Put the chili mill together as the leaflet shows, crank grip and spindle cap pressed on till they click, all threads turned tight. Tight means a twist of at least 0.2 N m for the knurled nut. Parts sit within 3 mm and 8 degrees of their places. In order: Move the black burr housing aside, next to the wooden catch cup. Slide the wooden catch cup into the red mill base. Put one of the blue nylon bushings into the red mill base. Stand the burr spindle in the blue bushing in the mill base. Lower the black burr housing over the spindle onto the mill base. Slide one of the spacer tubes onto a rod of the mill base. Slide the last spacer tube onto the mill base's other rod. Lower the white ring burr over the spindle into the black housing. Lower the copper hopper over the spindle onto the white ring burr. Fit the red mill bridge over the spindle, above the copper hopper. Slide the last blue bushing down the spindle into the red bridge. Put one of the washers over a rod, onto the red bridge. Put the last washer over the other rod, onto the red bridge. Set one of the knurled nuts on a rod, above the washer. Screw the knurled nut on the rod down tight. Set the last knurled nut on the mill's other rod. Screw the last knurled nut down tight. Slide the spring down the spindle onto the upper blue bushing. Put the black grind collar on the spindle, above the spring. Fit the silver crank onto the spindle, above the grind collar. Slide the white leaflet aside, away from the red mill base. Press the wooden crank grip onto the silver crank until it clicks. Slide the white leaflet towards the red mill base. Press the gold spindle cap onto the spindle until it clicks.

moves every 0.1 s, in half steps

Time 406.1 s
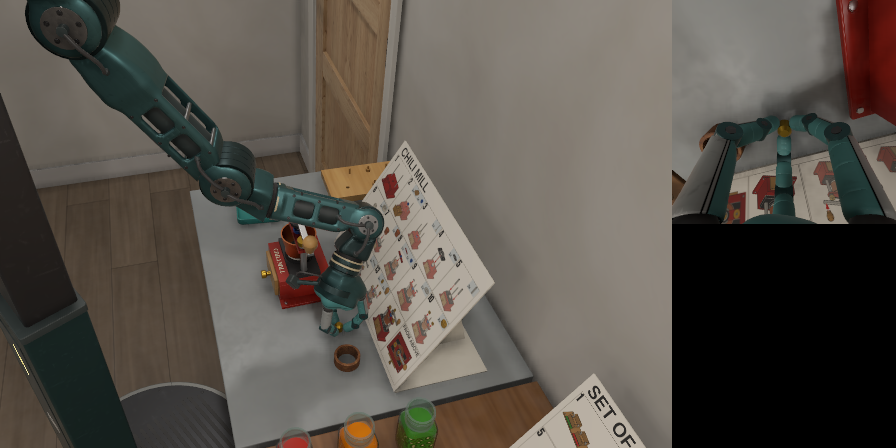C542 R514752452500600500556500583015t500485653i514508653m486508653e463667464

Rt500503500i496498500m504498500
Rt500505497i493496496m507496496
R500502500t500514492i482490488m518490488
Rt500522486i473484479m527485479
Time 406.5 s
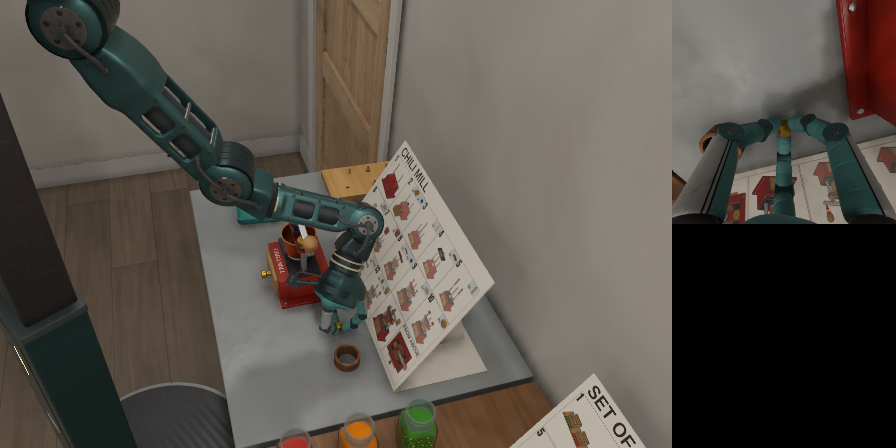C542 R514752452500600500556500583010t500487652i512507652m488507651e463667464

R502498499t500523486i472484478m528484479
R504484499500498500500t500522487m526485480
R510466498499496498500t500521487
R522446500500492494500
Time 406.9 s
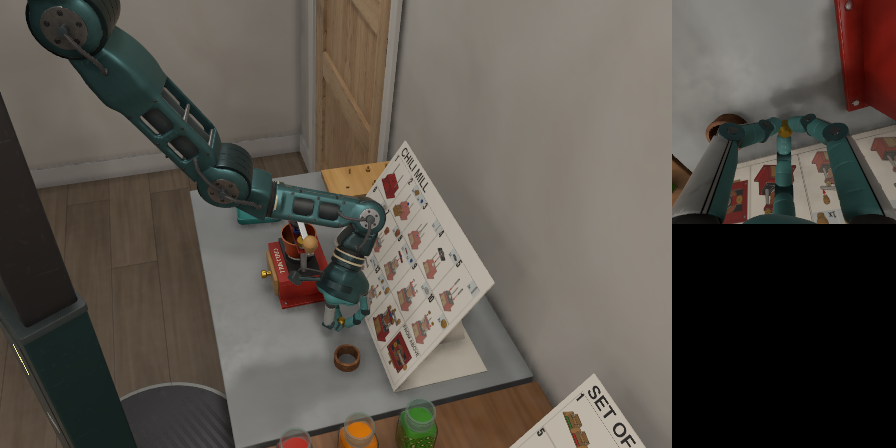C542 R515747452501600500554500584009t500488651i512507652m489506651e462668464

R534426506501484491500
R537408518503474490500
R528398534505464490500
R511398552507452491500
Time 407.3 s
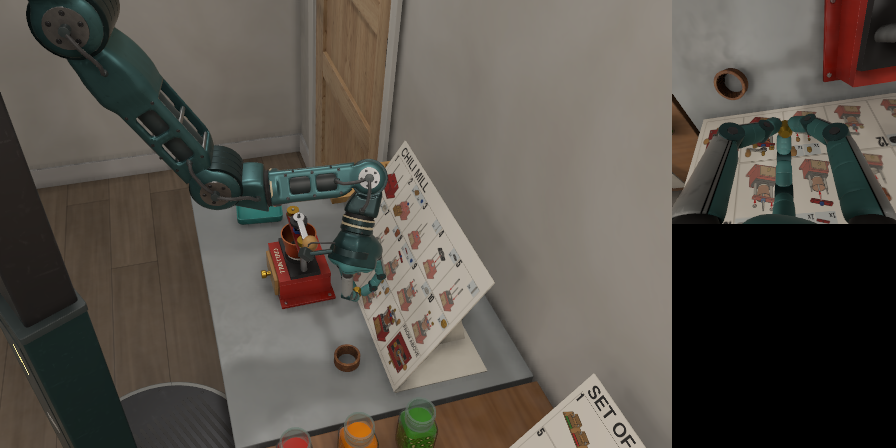C542 R522727457509600504534494594009t500488651i512507652m489506651e458670466

R493404567509440495500
R472416574506432500500
R460428577504428500500
R450438572503426501500
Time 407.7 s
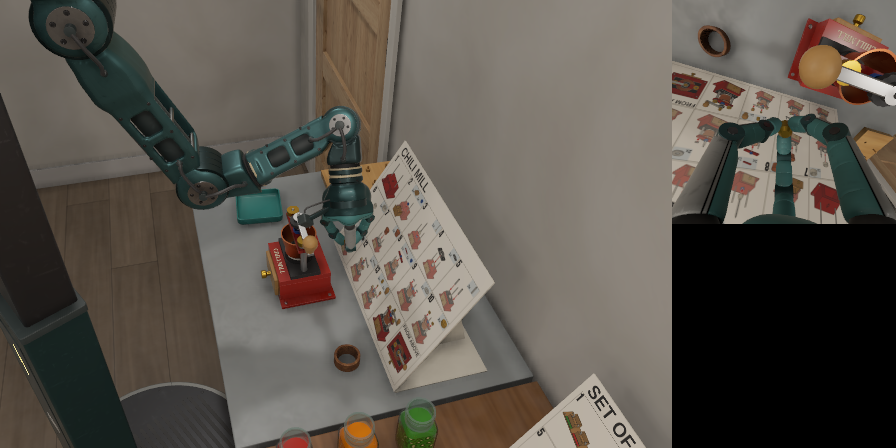C542 R516710473506599512485489598009t500488651i512507652m489506651e451673470

R445446563501426502500
R441452554496426501500
R438458547494426500500
R437464538491426499500
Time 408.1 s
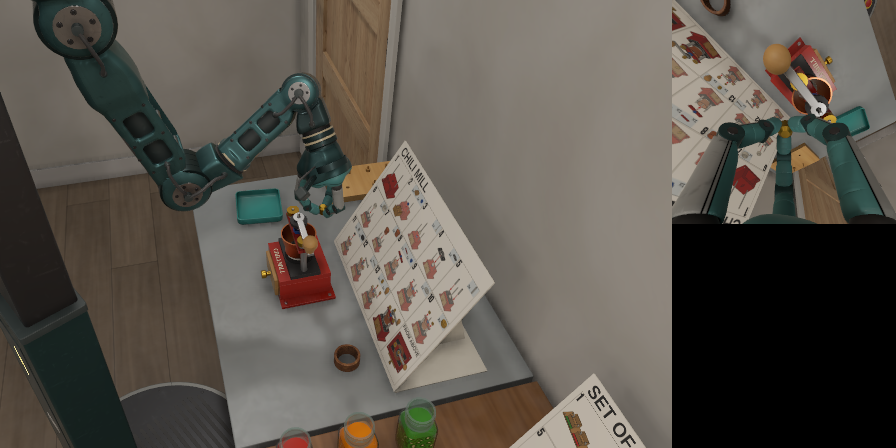C542 R503699484500600509435493576009t500488651i512507652m489506651e441677472

R438472529489430500500
R448490520487438499500
R457510512488448496500
R474526505495468498500
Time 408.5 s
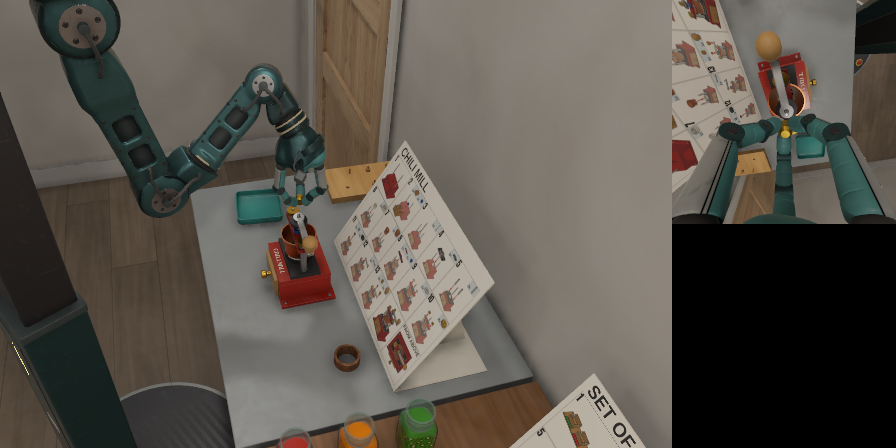C542 R492699488500600500409500542009t500488651i512507652m489506651e431679470

R490532502500488500500
R498524501i472483478m526486481
hold
hold
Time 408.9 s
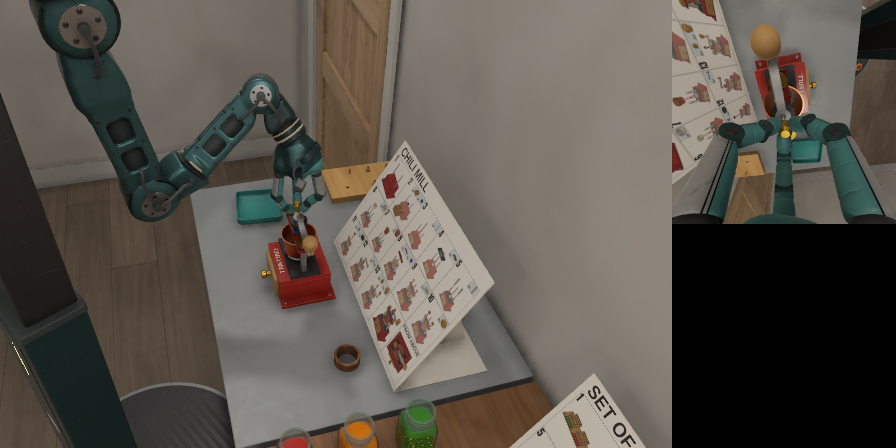C542 R492703488500600500408500540009t500488651i512507652m489506651e427680468

Rm526486481
Rm526486481
Rm526486481
Rm526486481
Rm526487481
Rm526487481
Rm526487481
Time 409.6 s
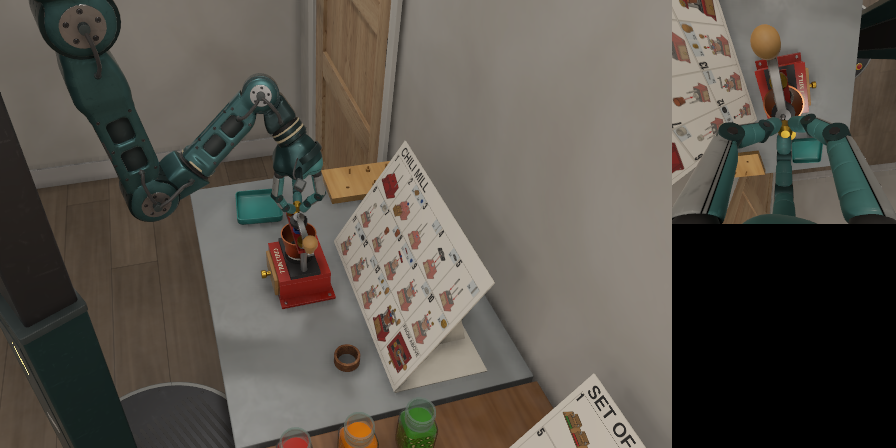C542 R492703488500600500408500540009t500488651i512507652m489506651e427680468

R500500500i471483477m526487481
R504502499m526487481
R506504498497500499500m526487481
R504506499m526487481
R502508499m526487481
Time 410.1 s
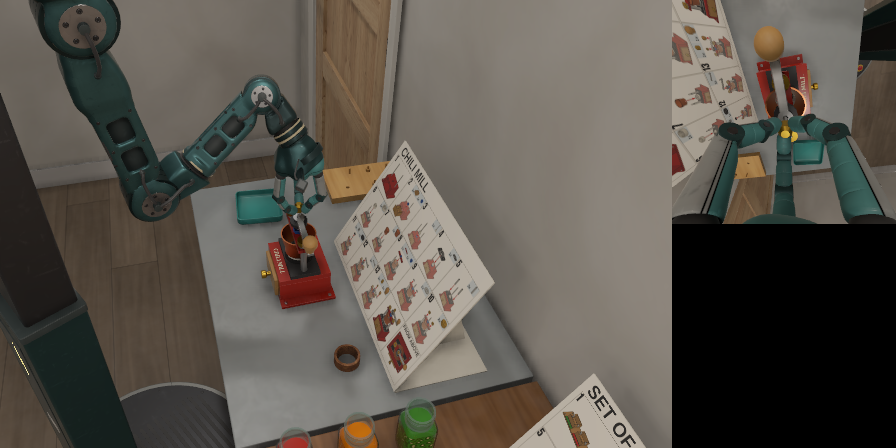C542 R493703488500600499408501540009t500488651i512507652m489506651e427680468

R499510498m526487481
R499510498m526487481
R500506500m526487481
R500502500m526487481
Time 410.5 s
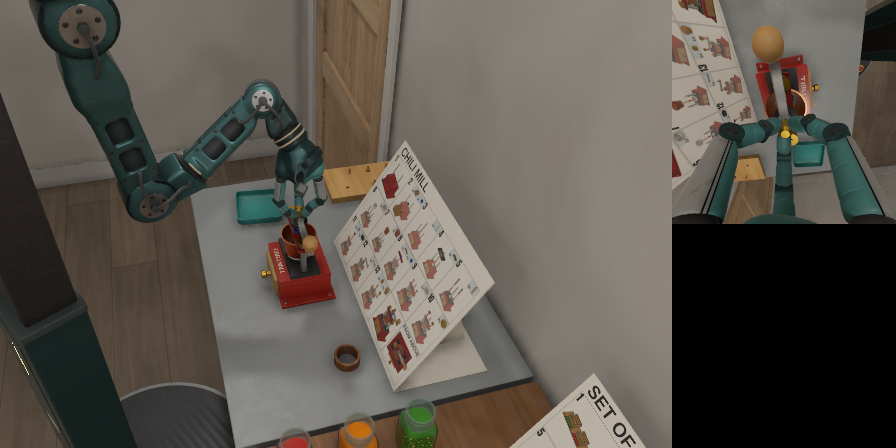C542 R493705487500600499408501540009t500488651i512507652m489506651e426680468

Rm526487481
Rt501521487m526487481
Rt501521487m526487481
Rt501521487m526487481
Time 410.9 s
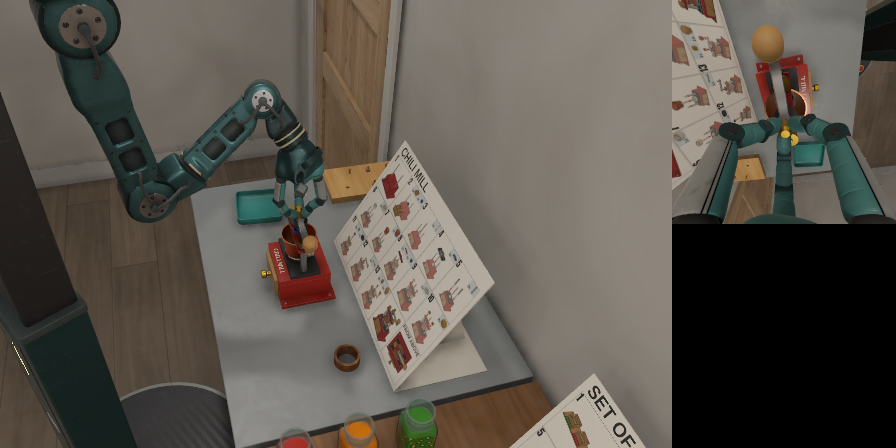C542 R493705487500600499408501540009t500488651i512507652m489506651e426680468

Rt501521487m527487481
Rt501521487m527487481
Rt501521487m527488481
Rt501521487m527488481
Rt501521487m527488481
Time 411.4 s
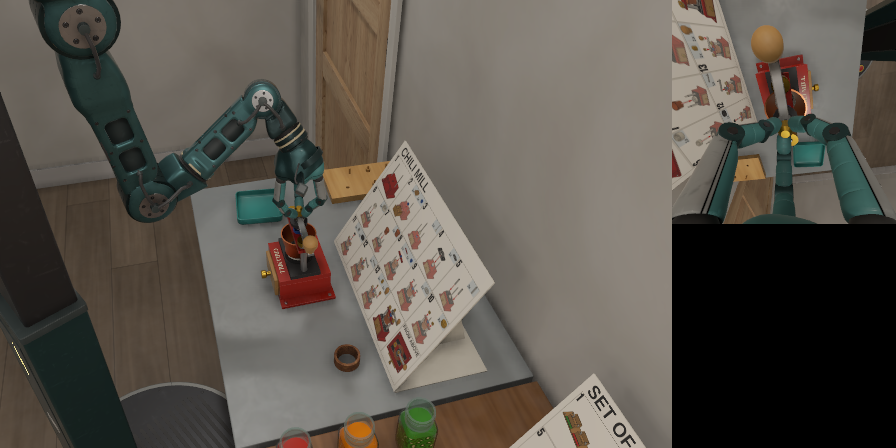C542 R493705487500600499408501540009t500488651i512507652m489506651e426680468

R498506501t501521488m527488482
R496512501t501521488m527488482
R496512501t501521488m527488482
R500512500t501521488i471483477m527488482
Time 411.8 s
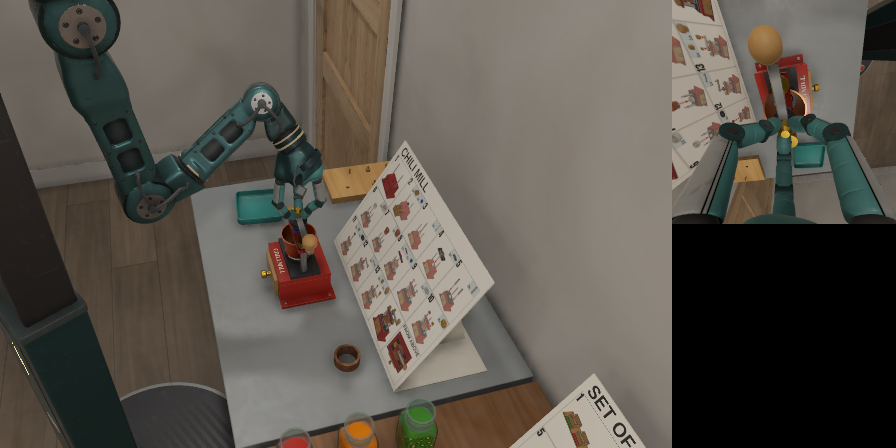C542 R492707488501600499409501540009t500488651i512507651m489506651e425680467

R500516500t501521487m527488481
R500518500t501520488m527488482
R500516500499500503500t501520488m527488482
Rt500521487i472484479m527485480
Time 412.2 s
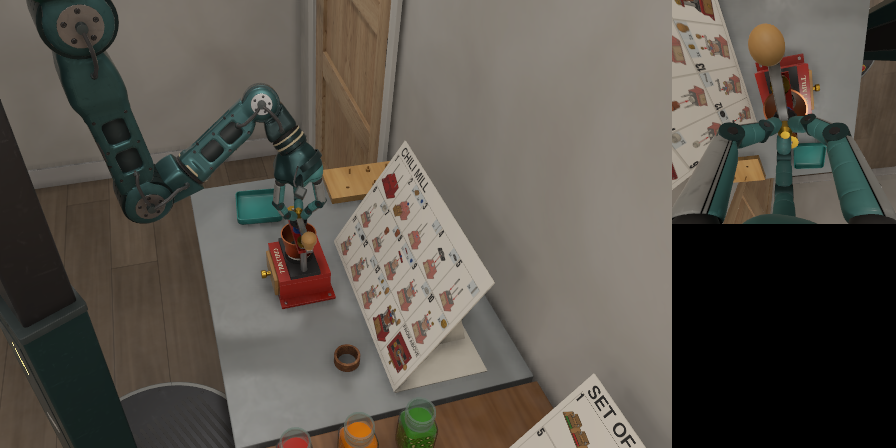C542 R492707488501600499408501540009t500488651i512507651m489506651e425680467

R499516498
hold
hold
R497510499
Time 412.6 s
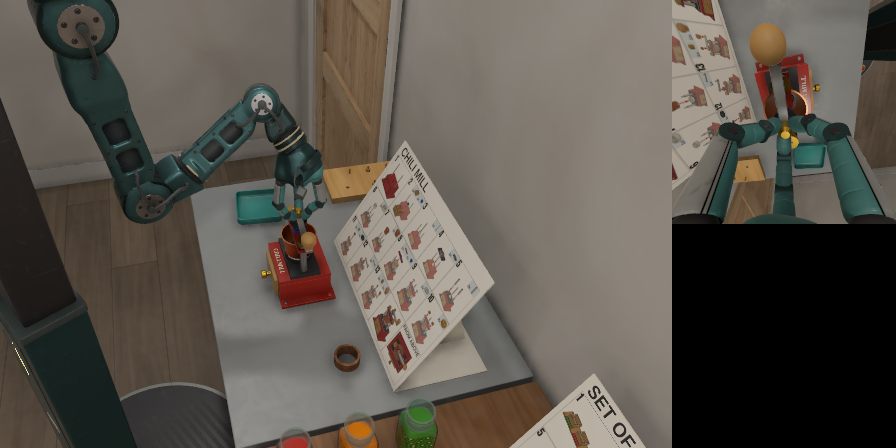C542 R492707488501600499408501540009t500488651i512507651m489506651e425680467

R498504501
R500500500
R500494500
hold
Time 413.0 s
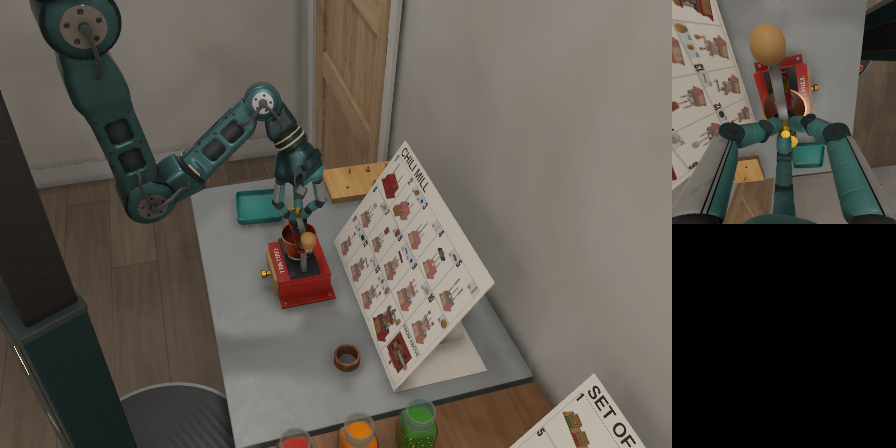C542 R492707488500600499408500540009t500488651i512507652m489506651e425681467

hold
hold
hold
hold
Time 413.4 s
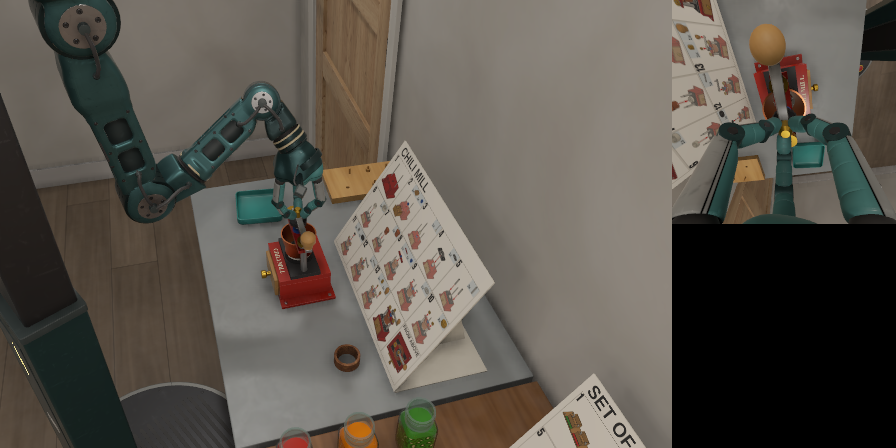C542 R492706488500600499408500540009t500488651i512507652m489506651e425680467

hold
hold
hold
Rt500520488i473484480m525485481
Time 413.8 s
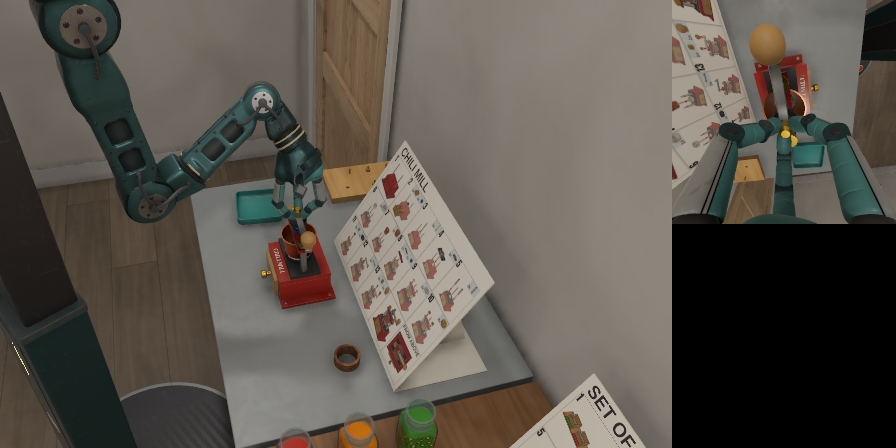C542 R492706488500600499408500540009t500488651i512507652m489506651e425680467

Rt500510495i486492492m513492492
Rt500499500i499500500m501500500
Ri501500500m499500500
Rt500499500i501501500m499501500
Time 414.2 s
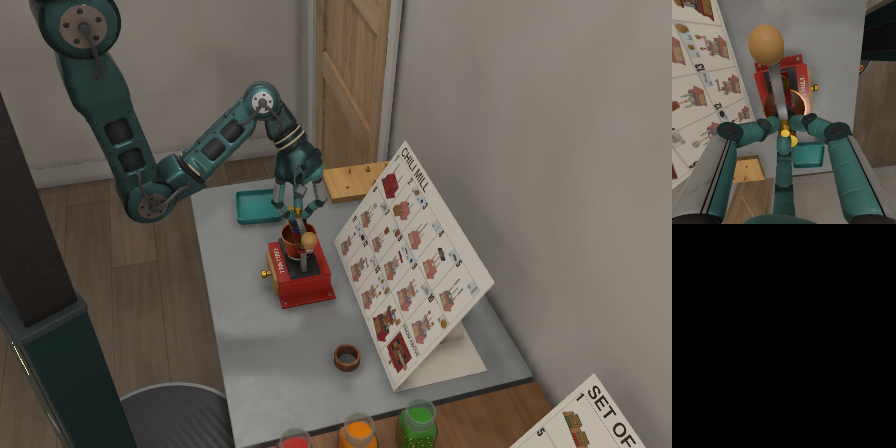C542 R492706488500600499408500540014t500486652i514508653m487507652e425680467

Rt500499499i501501499m499501499
Rt500498499i502501499m498501499
Rt500489500i508505499m492505500
Rt500484501i512507500m487507501
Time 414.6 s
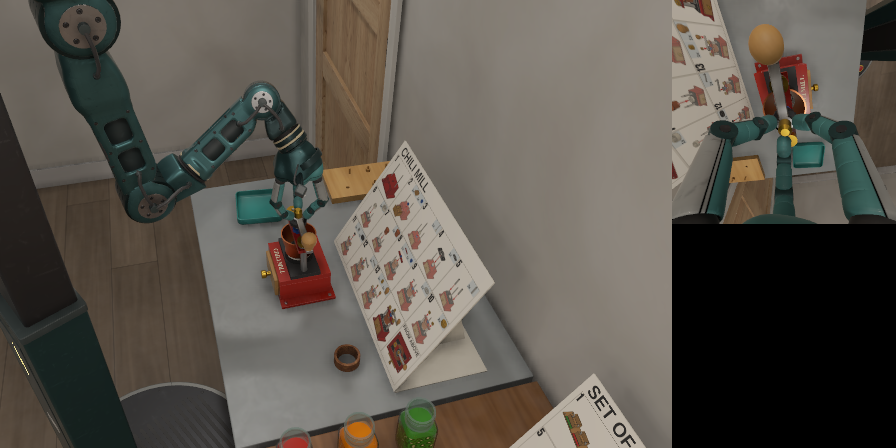C542 R492706488500600499408501540026t500479651i519511651m482510651e425680467

Rt500487501i510506501
Rm493504501
hold
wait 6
R500498500
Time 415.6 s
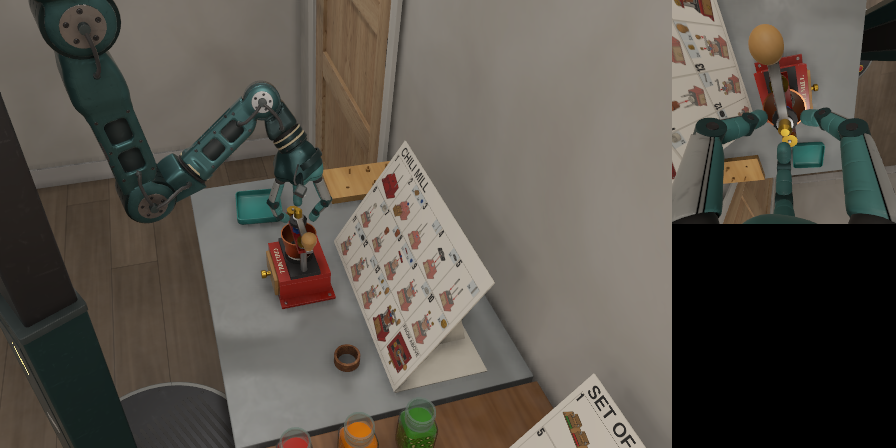C542 R492706488500600499408500540045t500469652i527516652m473515652e425680467

R500486500
R501470502
R501460515
R503462535
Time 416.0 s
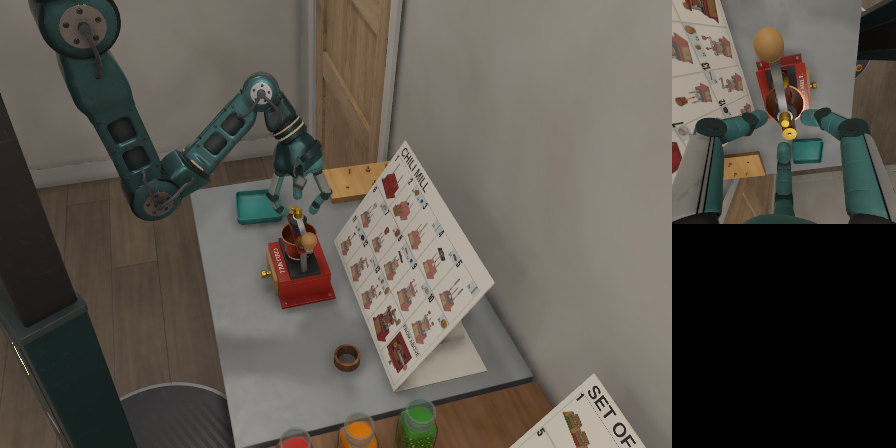C542 R492701489500600499408501540045t500469652i527516652m473515652e428680469

R504470569501500502500
R504482601
R497490617
R488496618
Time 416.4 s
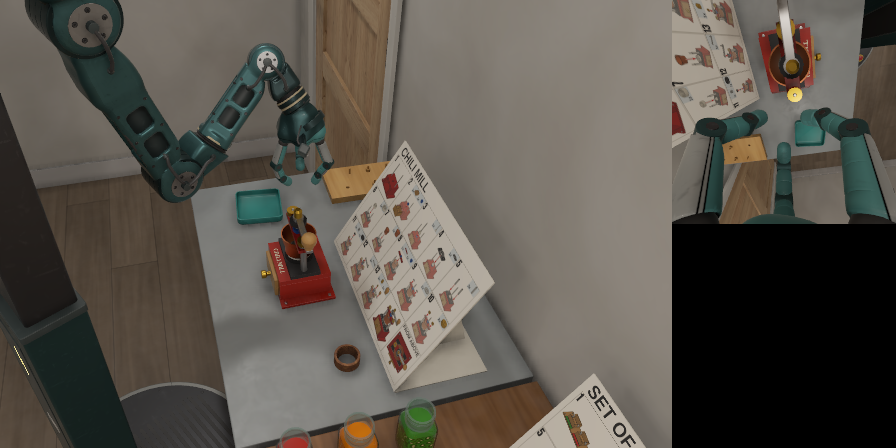C542 R492696508500600499408500540045t500469652i527516652m473515652e436677480

R484504595500500500500
R486512565
R491512533
R496506512
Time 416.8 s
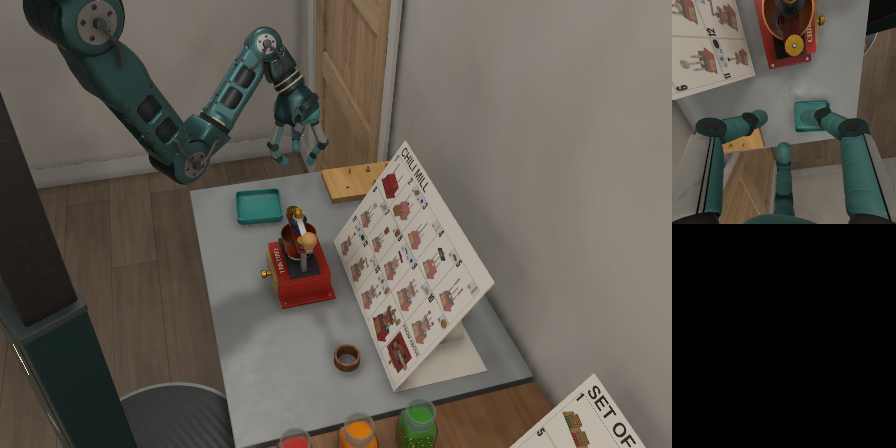C542 R489698523500600498409500540045t500469652i527516652m473515652e437674488

hold
hold
hold
hold
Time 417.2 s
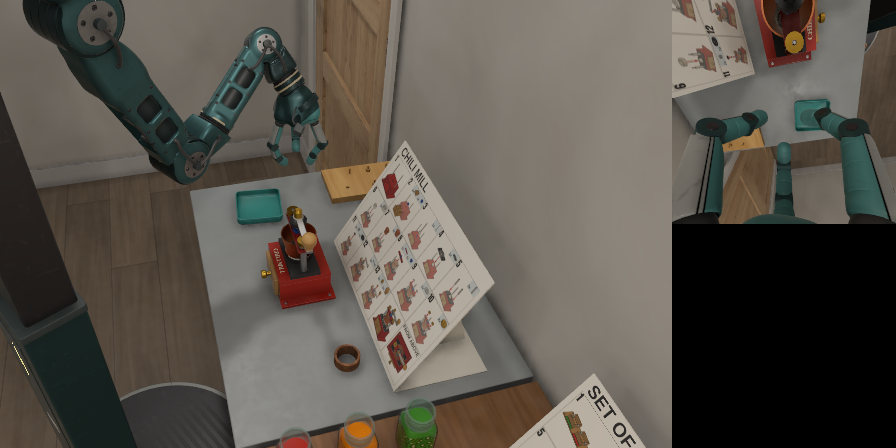C542 R489698524500600499409500540045t500469652i527516652m473515652e437674488

hold
hold
hold
hold
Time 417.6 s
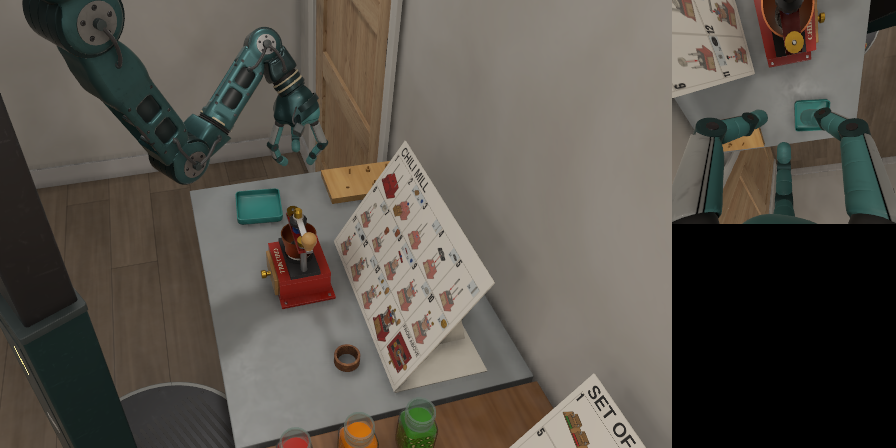C542 R489698523500600499408500540045t500469652i527516652m473515652e437674488

hold
hold
hold
hold
